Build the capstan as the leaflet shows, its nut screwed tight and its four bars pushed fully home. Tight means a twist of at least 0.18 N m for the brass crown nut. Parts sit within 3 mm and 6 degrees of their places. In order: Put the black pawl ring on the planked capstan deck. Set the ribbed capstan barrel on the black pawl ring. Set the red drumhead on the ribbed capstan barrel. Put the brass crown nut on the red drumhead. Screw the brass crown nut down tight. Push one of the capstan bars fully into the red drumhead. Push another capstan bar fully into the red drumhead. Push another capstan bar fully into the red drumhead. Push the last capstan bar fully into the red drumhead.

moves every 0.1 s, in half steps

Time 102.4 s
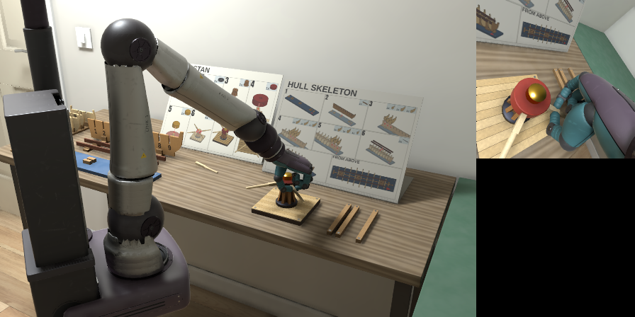C523 R539641520505600502597495523000t517535606i519555608m507545564r490542558l478541552e454539466

Rt500496500i500504500
Rt500494500i499508500m500499503r500500502l501500501
Rt500497500m500499505r500500503l501499504
Rm500500506r500500504
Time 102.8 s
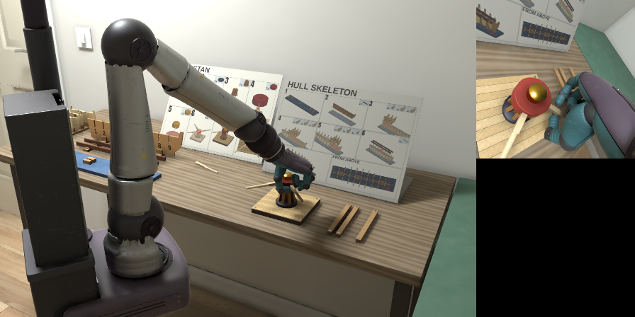C523 R539642520505600502597495524009t517530606i518563608m507544568r490541560l478540555e454539466

R498492498m499500506r500500504l500500503
R492466501500498500500m499500505l500500502
R481434505500496500500m500500502r500500502l500500502
R455414519498492500500m500500502r500500502
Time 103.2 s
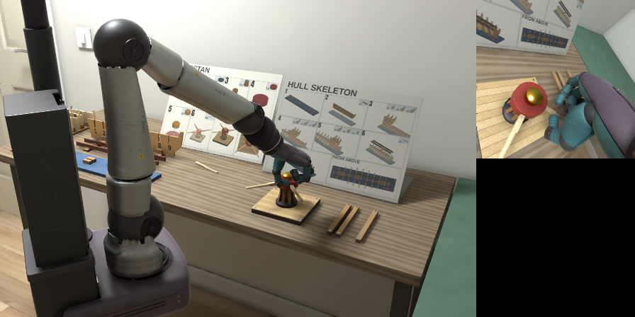C523 R537635520505600502597494525009t517530606i518564608m506544573r490541564l478540558e451538463

R426414537498488502500
R406426557496486501500r500499501l501500501
R398442572496486501500r500499501
R400460584496488501500l501499501
